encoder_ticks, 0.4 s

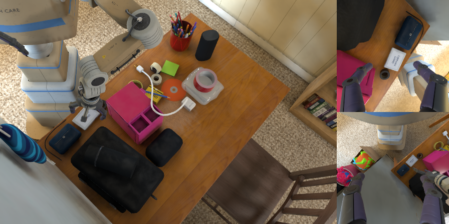R joints 159 -17 -114 79 -48 71 110, 282 37 434, 0 0 -100, 0 100 0, 126, tips 0 -74 146, 0 74 147. L joints 106 45 -118 113 -58 6 -124, 368 253 138, 3 -22 -98, -18 -96 21, 95, tips 0 56 146, 0 -56 147. Torso joints 509. Camera 795 447 1189, -38 11 -92, 5 99 10
3856,1859,747,2944,1507,2860,3299,126,0,-74,146,0,74,147,3252,2565,701,3335,1394,2115,642,95,0,56,146,0,-56,147,509

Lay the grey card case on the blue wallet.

3856,1858,747,2943,1507,2860,3299,126,0,-74,146,0,74,147,3153,2520,665,3426,1457,1890,544,95,0,56,146,0,-56,147,509
